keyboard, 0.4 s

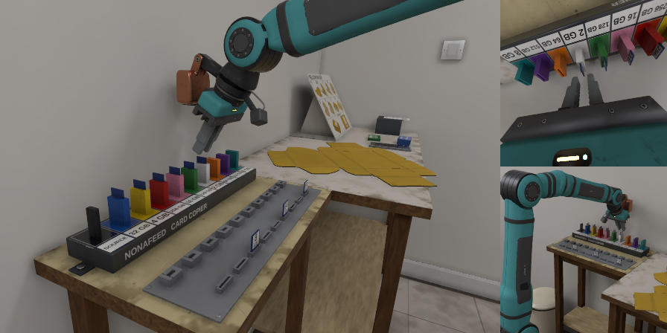R -93 149 630, -44 87 23, -47 -1 -88, 16. Camera 258, 1 29 96, 100 -4 0

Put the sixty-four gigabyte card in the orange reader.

> d27 r8 s18 e16
